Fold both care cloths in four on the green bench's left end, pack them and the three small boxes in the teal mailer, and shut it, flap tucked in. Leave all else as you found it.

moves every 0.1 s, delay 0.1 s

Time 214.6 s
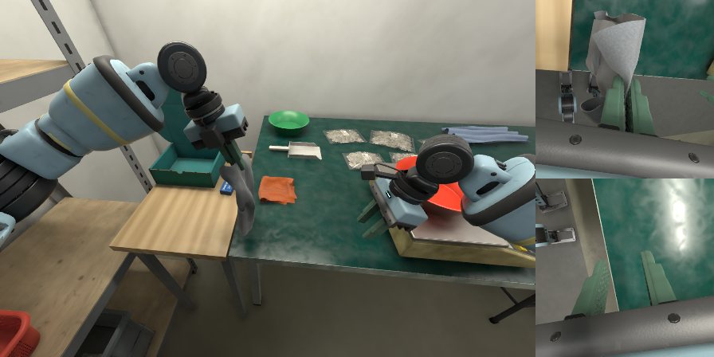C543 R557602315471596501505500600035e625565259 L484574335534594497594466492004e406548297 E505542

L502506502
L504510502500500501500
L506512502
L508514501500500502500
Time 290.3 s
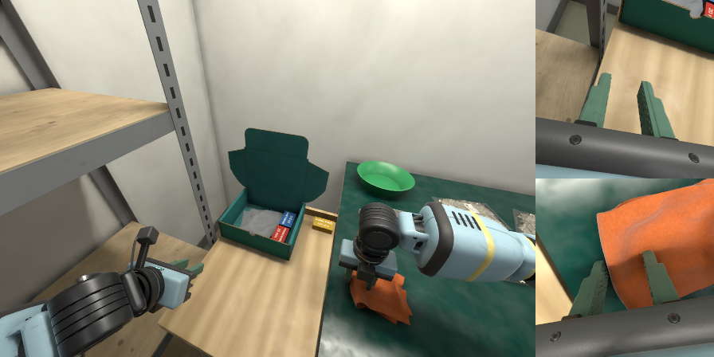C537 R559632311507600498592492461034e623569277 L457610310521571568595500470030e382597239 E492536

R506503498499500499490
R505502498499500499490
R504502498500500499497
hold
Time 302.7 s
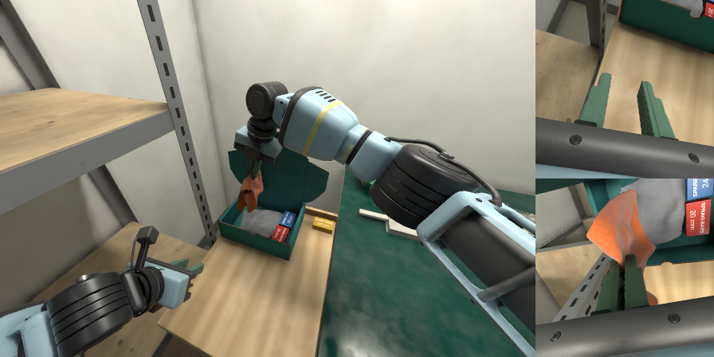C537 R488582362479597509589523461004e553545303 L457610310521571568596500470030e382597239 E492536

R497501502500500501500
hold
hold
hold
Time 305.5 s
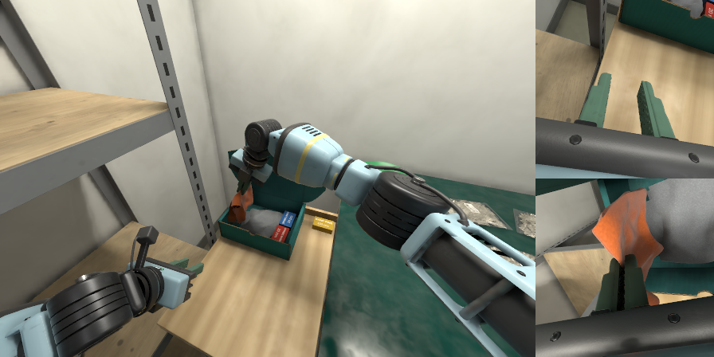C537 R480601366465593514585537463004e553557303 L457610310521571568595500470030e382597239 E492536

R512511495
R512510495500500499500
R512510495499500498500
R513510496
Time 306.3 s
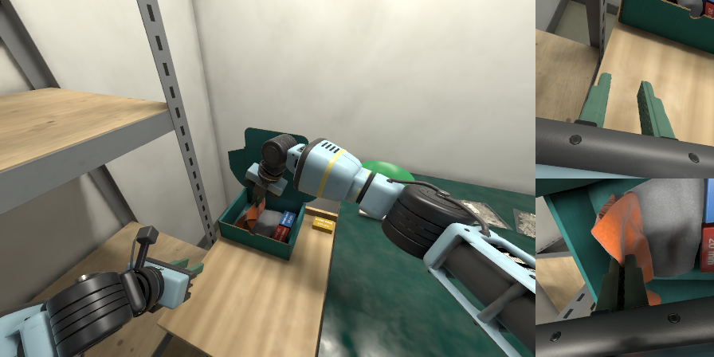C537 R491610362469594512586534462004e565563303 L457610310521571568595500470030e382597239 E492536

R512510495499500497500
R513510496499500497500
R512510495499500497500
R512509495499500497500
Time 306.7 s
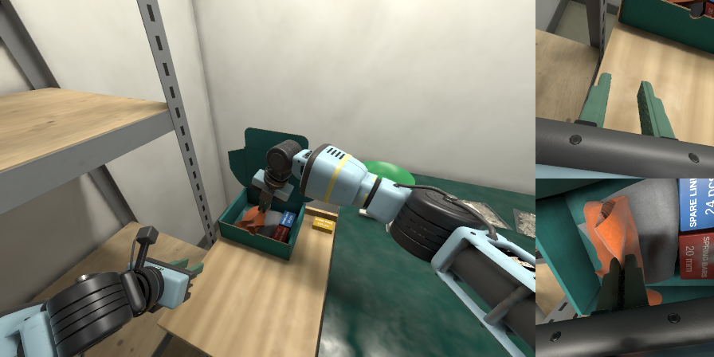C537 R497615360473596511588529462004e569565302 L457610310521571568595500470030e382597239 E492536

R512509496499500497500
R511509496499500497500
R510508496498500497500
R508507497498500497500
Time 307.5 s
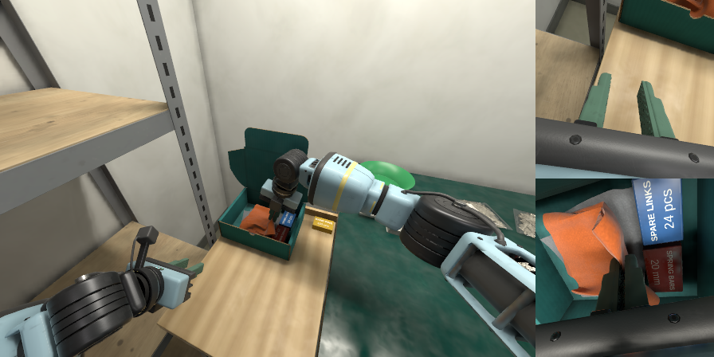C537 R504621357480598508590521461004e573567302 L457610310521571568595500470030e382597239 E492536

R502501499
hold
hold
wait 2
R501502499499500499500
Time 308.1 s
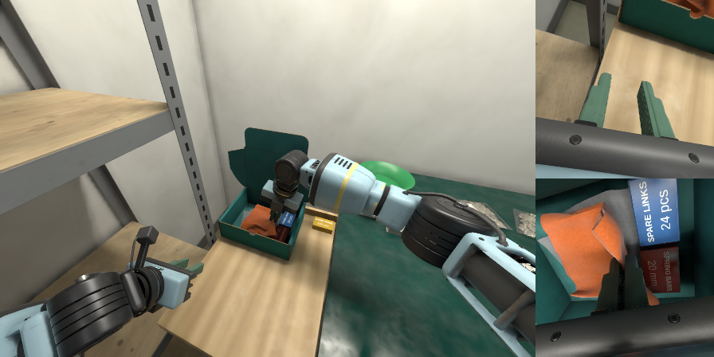C537 R505621357480598508590521461004e574567301 L457610310521571568595500470030e382597239 E492536

R503503499499500498500
R503504499499500497500
R504504498499500497500
R504503498499500498500
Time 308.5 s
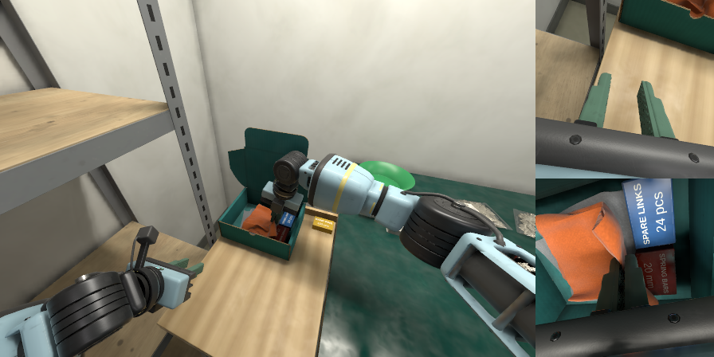C537 R506622356483598507590518461004e573568301 L457610310521571568595500470030e382597239 E492536

R503503498499500498500
R502502499
hold
hold
R500500500
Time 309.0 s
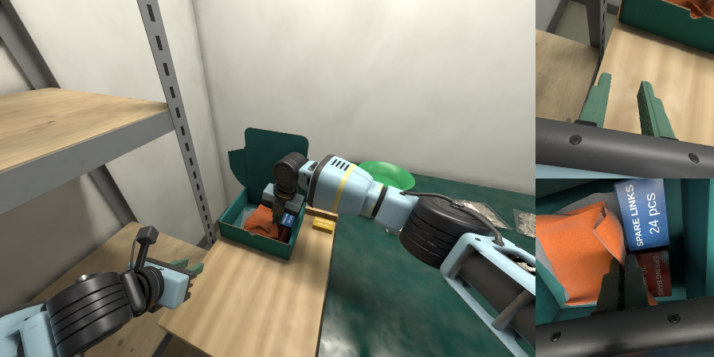C537 R507623355486599506591515461004e573568301 L457610310521571568595500470030e382597239 E492536

R500500500500500500510
R501500500500500500505
R501500499500500500503
R501500499
R502499500500500500508e503496500
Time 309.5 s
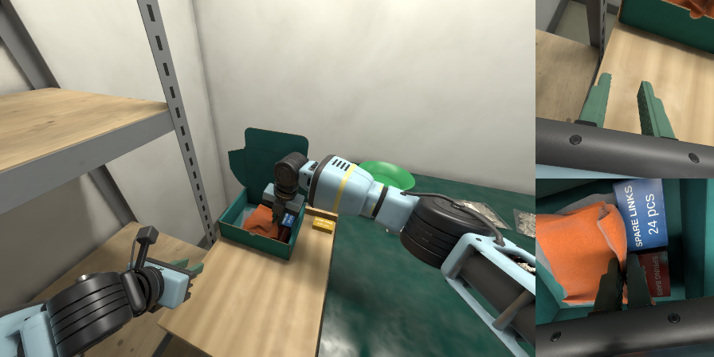C537 R507623355486599506591515461012e574568301 L457610310521571568595500470030e382597239 E492536

R502499500
R501499499500500500506
R501500499
R502499500
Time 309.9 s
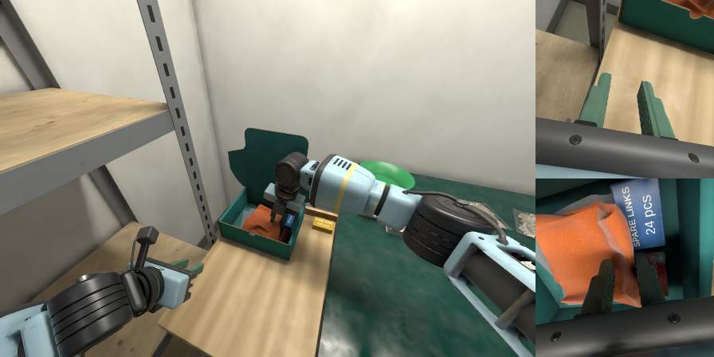C537 R508623355486599506591515461024e574567301 L457610310521571568595500470030e382597239 E492536

R501496500
R500493499
R501492499
R501492499
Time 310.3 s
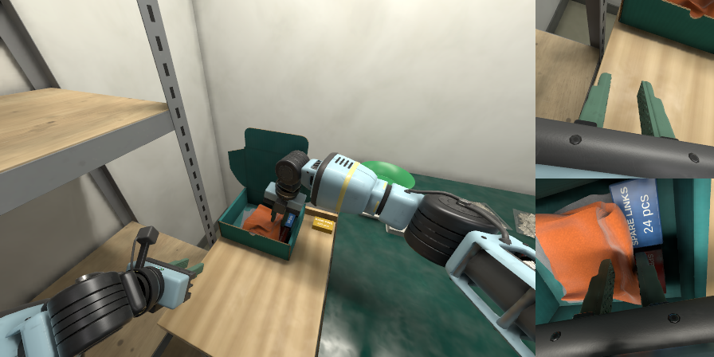C537 R508621355486599506591515461024e575566302 L457610310521571568595500470030e382597239 E492536

R500488499500500499500
R499484499499500498500
R499482498499500498500
R499483498499500498500
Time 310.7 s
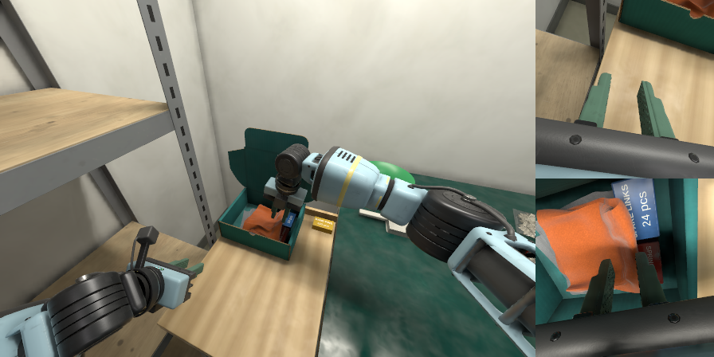C537 R508615354487599505591513461024e575563302 L457610310521571568595500470030e382597239 E492536

R499483498499500498500
R499484499499500498500
R499490499
hold
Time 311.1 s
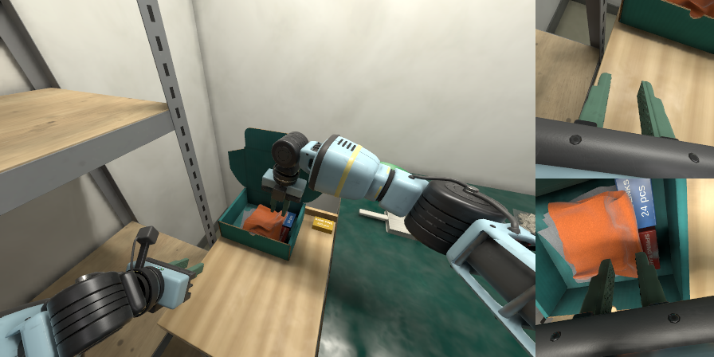C537 R508608354490599504591510461024e573559303 L457610310521571568595500470030e382597239 E492536

hold
hold
R505499498502500499505
R510497496503500498514
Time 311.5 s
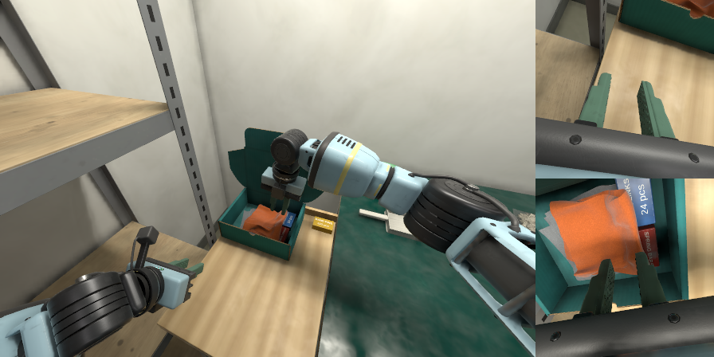C537 R509608353491599505591510461028e574559303 L457610310521571568595500470030e382597239 E492536

R516495494505500496500e518494498
R521494493506500494511e522492497
R525495492507500494500
R528497492508500493509
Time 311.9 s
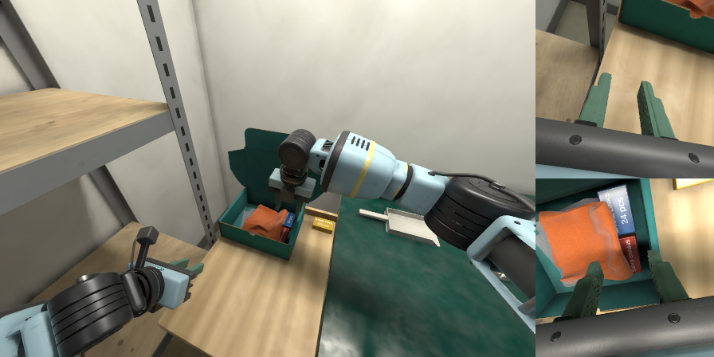C537 R518605350498599514592507462049e584557302 L457610310521571568595500470030e382597239 E492536

R529498493509500493500
R529501493509500493509
R531504496509500493500
R533507500509500494509
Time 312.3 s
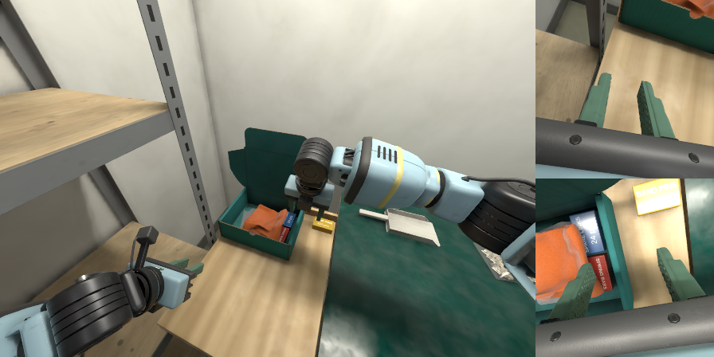C537 R531605347509596528593502462067e595557298 L457610310521571568595500470030e382597239 E492536

R530510503509500494500e523499490
R524513506508500495500
R516516509505500497500
R511520510502500498500
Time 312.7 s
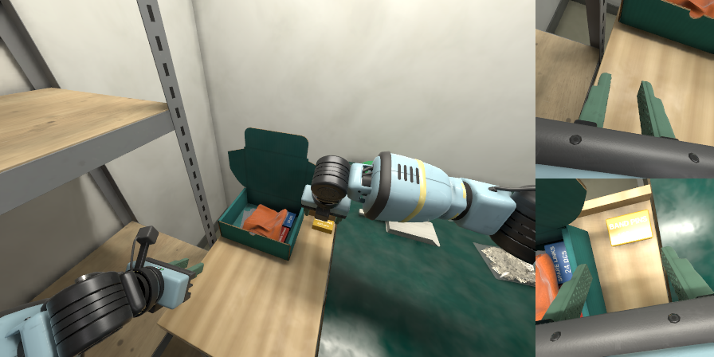C537 R541610349515591538593500462076e602557295 L457610310521571568595500470030e382597239 E492536

R507522510
R505522509
R503518507
R502513505
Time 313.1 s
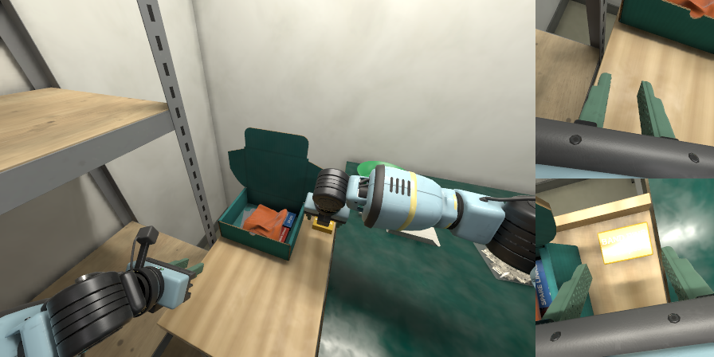C537 R544620354516591539593499462076e602562294 L457610310521571568595500470030e382597239 E492536

R500507502
R500502500
hold
hold
R502508504
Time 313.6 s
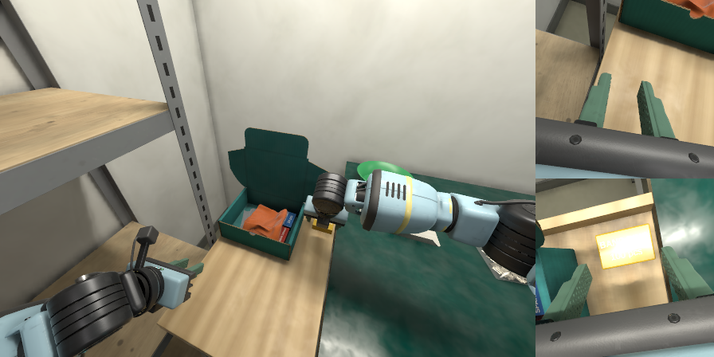C537 R544622354516591539593500462076e602563294 L457610310521571568595500470030e382597239 E492536

R505515507
R504515507
R502510505
R501508503e498500501
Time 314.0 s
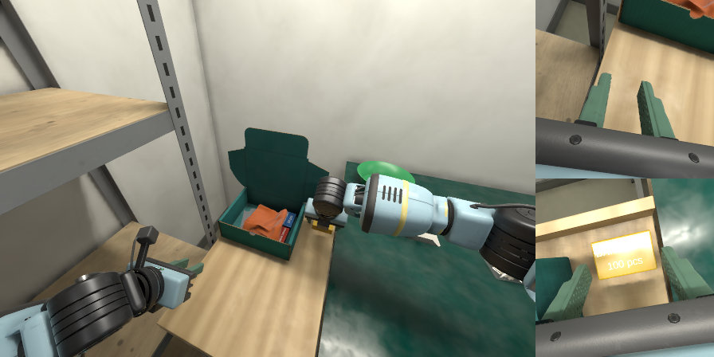C537 R546627357516591539593500462076e601566294 L457610310521571568595500470030e382597239 E492536

R502507503
R501504503
hold
hold
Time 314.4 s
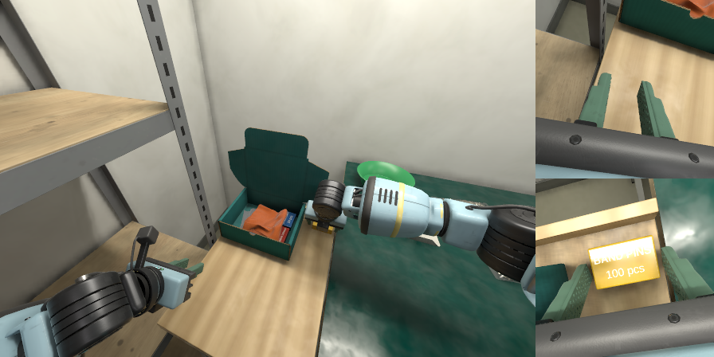C537 R546630358516591539593500462076e600566294 L457610310521571568595500470030e382597239 E492536

hold
R500500499500500500497
hold
R500500500500500500497
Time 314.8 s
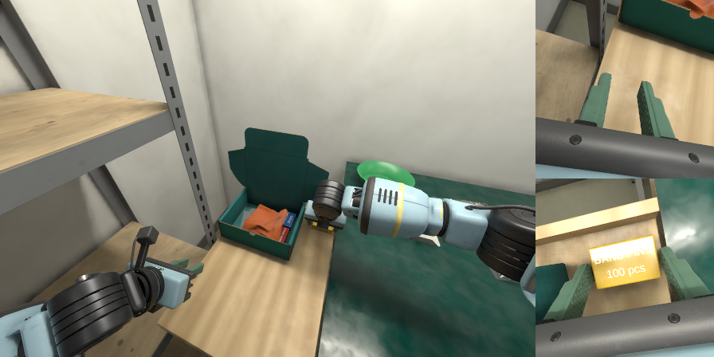C537 R546630358516591539593500462073e600566294 L457610310521571568595500470030e382597239 E492536

hold
R500500500500500500497
hold
R500500500500500500497
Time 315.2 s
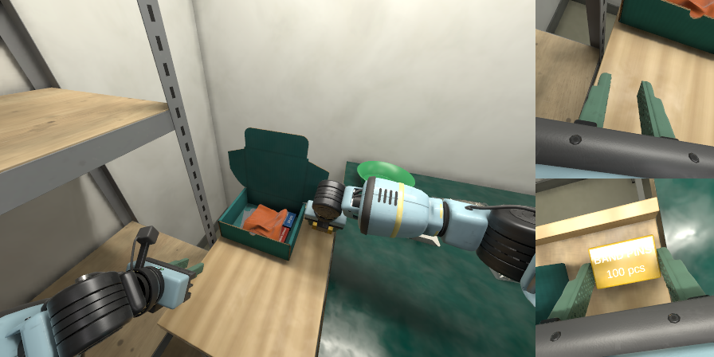C537 R546630358516591539593500462067e600566294 L457610310521571568595500470030e382597239 E492536

hold
R500500500500500500497
hold
R500500500500500500497
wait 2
R500497499500500500497
R499493498
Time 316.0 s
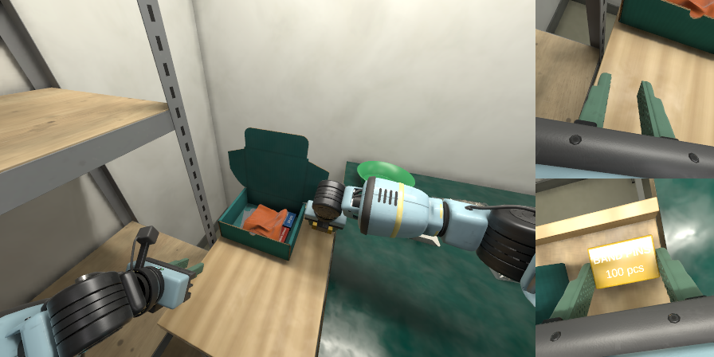C537 R546629358516591539593499462064e600566294 L457610310521571568595500470030e382597239 E492536

R498488496
R498485494
R498482493
R496478492
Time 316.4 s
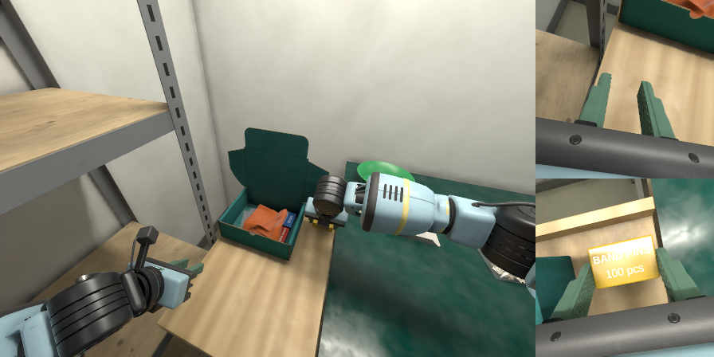C537 R545623355516591539593500462064e602563294 L457610310521571568595500470030e382597239 E492536

R493473491
R490470490e499485503
R487472491e495485505
R485477494
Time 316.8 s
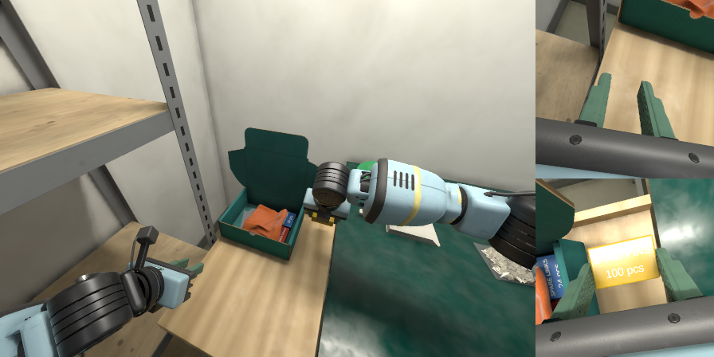C537 R542612352516590539593500462064e602559294 L457610310521571568595500470030e382597239 E492536

R482486497
R480492501
R476496503500501500500
R472497505
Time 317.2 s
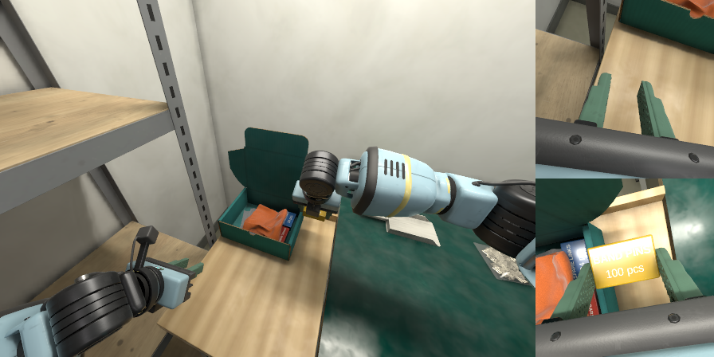C537 R532606351516591539592500462064e594556298 L457610310521571568596500470030e382597239 E492536

R469497507
R467498509500501500500e467497509
R468499510e466496508
R469499511e467498506
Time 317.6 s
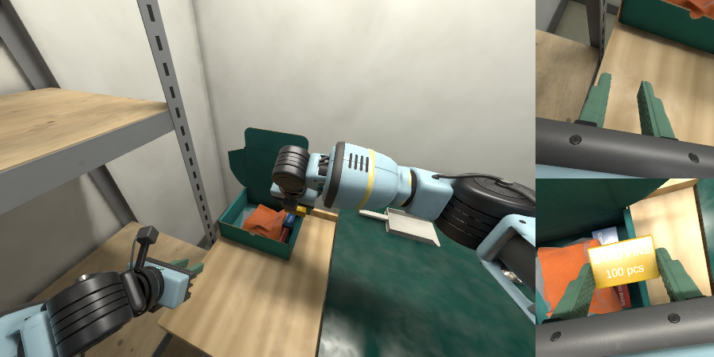C537 R520605354517591539592500461064e583556302 L457610310521571568596500470030e382597239 E492536

R469501512e467500504
R468503512e464501503
R470505511e466502501
R474507510e470503499
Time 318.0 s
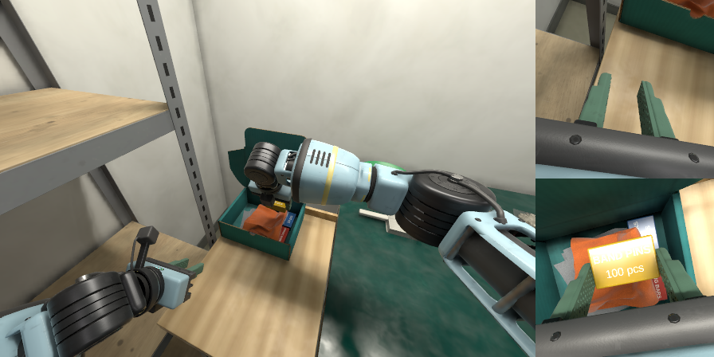C537 R506606359517591538592499461064e568556304 L457610310521571568596500470030e382597239 E492536

R482510508e479504498
R490513506
R496516505
R498517504
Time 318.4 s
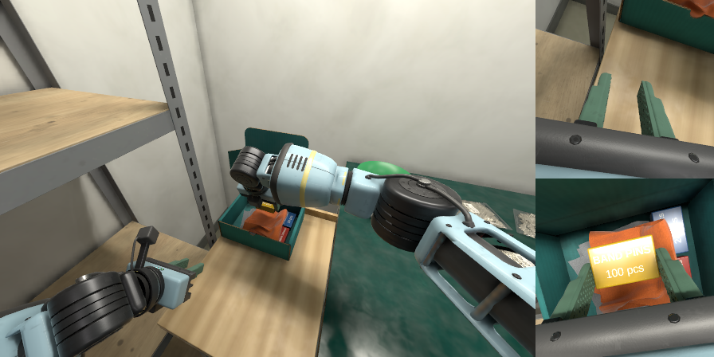C537 R499611363517591538592499461064e557558303 L457610310521571568596500470030e382597239 E492536

R499514503
R500510502
R501506501
hold
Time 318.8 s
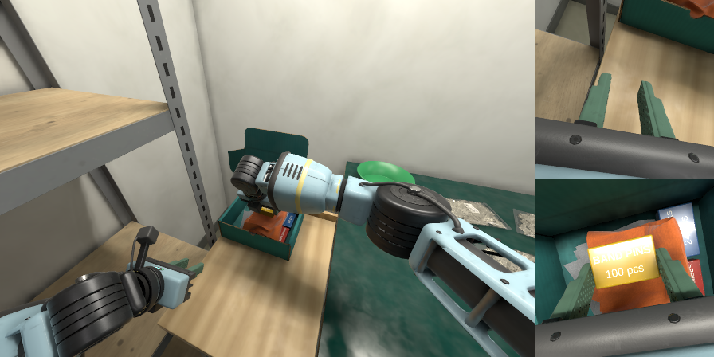C537 R499617364517591539592500461064e555561303 L457610310521571568595500470030e382597239 E492536

hold
hold
R499504500
R498508501
R497510502
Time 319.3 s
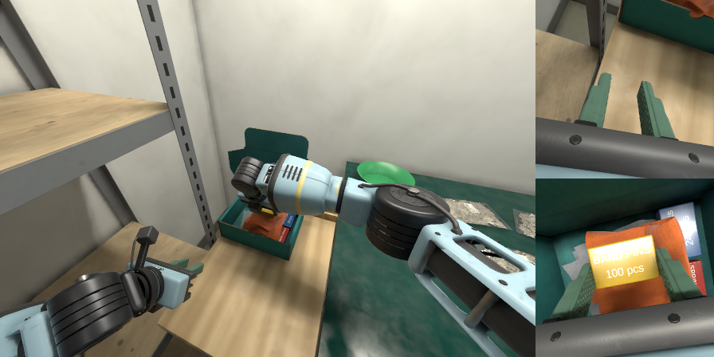C537 R498619364517591539592500461064e554562302 L457610310521571568595500470030e382597239 E492536

R497510502
R498509500
R499507499
R500505500
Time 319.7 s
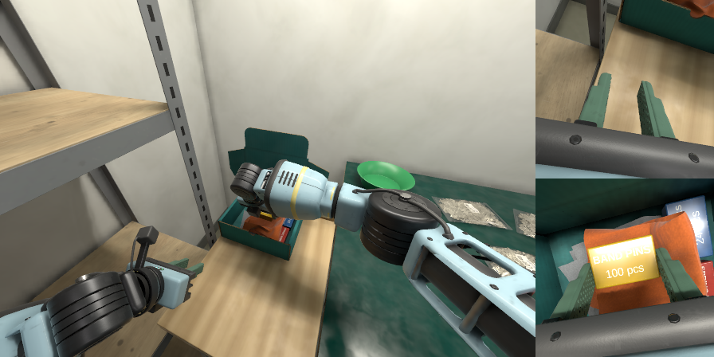C537 R498623365517591539592500461064e553564302 L457610310521571568595500470030e382597239 E492536

R500505500
R500503500
hold
hold
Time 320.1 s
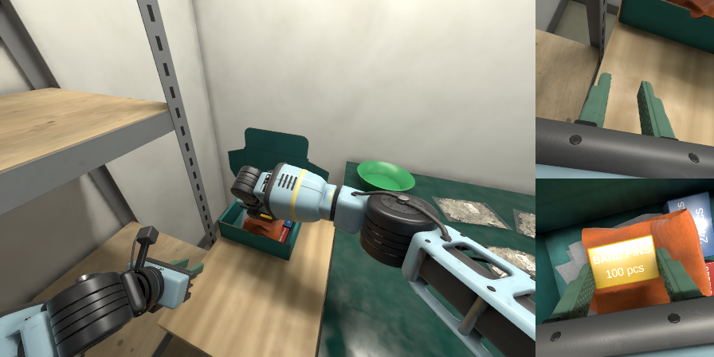C537 R498624365517591539592500461064e553565302 L457610310521571568595500470030e382597239 E492536

hold
R500500501500500500510
hold
R499500500
R499499499
R499494498
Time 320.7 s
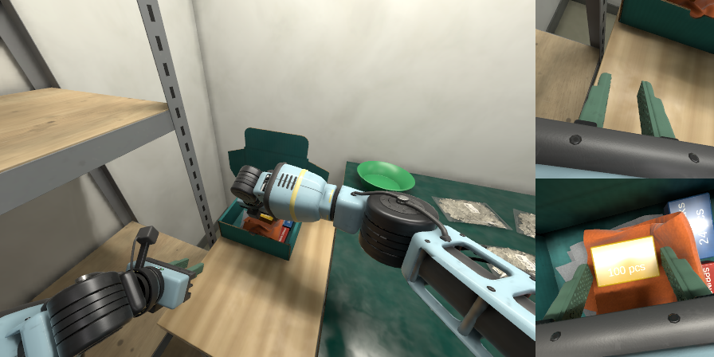C537 R498624365517591539592500461074e552565302 L457610310521571568595500470030e382597239 E492536

R499489497
R499488497
R499487496e504490502
R499481493
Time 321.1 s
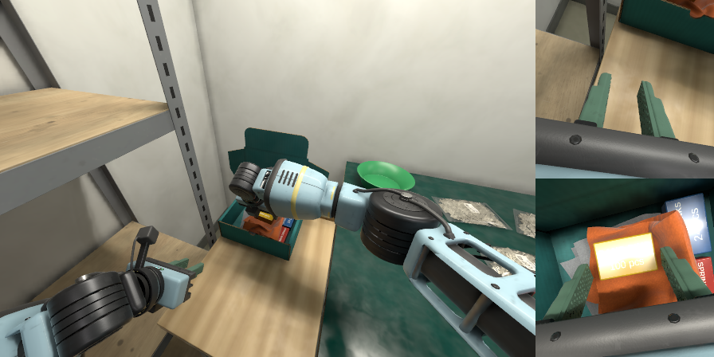C537 R497621364517591539592500461074e553563302 L457610310521571568595500470030e382597239 E492536

R499475489
R500472487
R501475488
R500485493
